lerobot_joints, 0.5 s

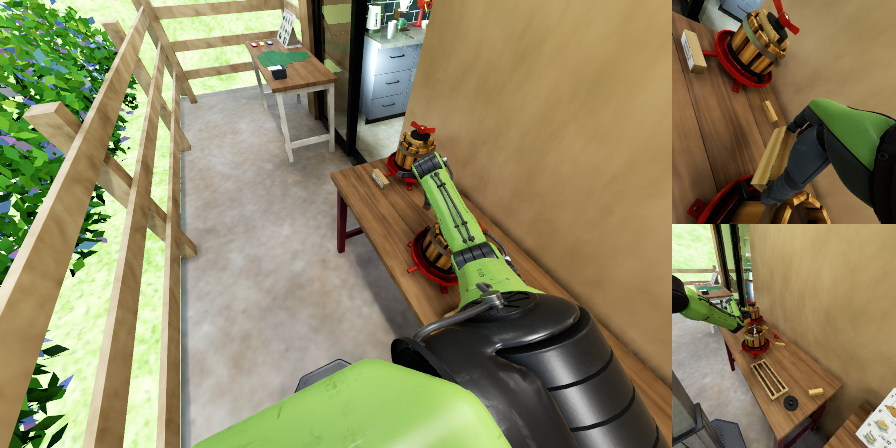R joints 23 41 76 -84 39, 504 -567 225, -21 -19 -96, 57 -82 4, 63, tips 15 -6 124, 15 98 126, 6 44 63, -10 42 56. Torso joints 838. Base. Head -23 53. Camera 119 -30 806, 56 -24 -80, -39 -92 0
{"j1.pos": 22.8, "j2.pos": 40.6, "j3.pos": 76.5, "j4.pos": -83.6, "j5.pos": 38.9, "grip.pos": 65, "thumb_x.pos": 14.9, "thumb_y.pos": -6.3, "thumb_z.pos": 124.0, "index_x.pos": 14.8, "index_y.pos": 98.2, "index_z.pos": 126.0, "middle_x.pos": 6.1, "middle_y.pos": 44.3, "middle_z.pos": 63.0, "ring_x.pos": -9.8, "ring_y.pos": 42.4, "ring_z.pos": 56.4, "t1.pos": 838.3, "forward.pos": 0.0, "left.pos": 0.0, "turn_left.pos": 0.0, "pan.pos": -22.9, "tilt.pos": 52.7}

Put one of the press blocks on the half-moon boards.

{"j1.pos": 21.2, "j2.pos": 45.1, "j3.pos": 80.3, "j4.pos": -101.4, "j5.pos": 52.6, "grip.pos": 49, "thumb_x.pos": 15.2, "thumb_y.pos": 14.3, "thumb_z.pos": 126.5, "index_x.pos": 15.1, "index_y.pos": 84.0, "index_z.pos": 128.6, "middle_x.pos": 6.1, "middle_y.pos": 43.9, "middle_z.pos": 63.2, "ring_x.pos": -9.8, "ring_y.pos": 42.5, "ring_z.pos": 56.4, "t1.pos": 838.3, "forward.pos": -0.1, "left.pos": 0.0, "turn_left.pos": 0.0, "pan.pos": -22.9, "tilt.pos": 52.7}
